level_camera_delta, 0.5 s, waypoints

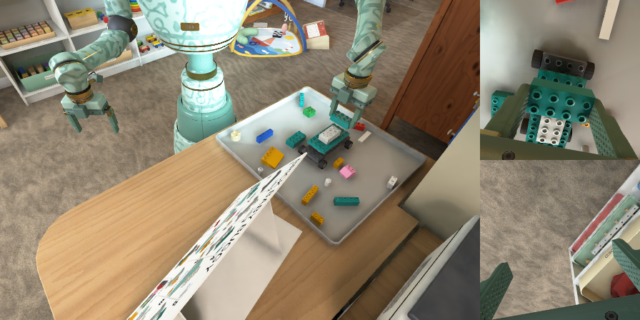R -451 620 693, 0 100 0, 100 0 -2, 110. L 313 549 671, 0 100 0, 65 0 -76, 62. Base. Camera 1440, 1 74 67, 100 -1 0

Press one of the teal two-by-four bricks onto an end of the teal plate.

R500500501500500500500 L500510500500500499489 B500500500
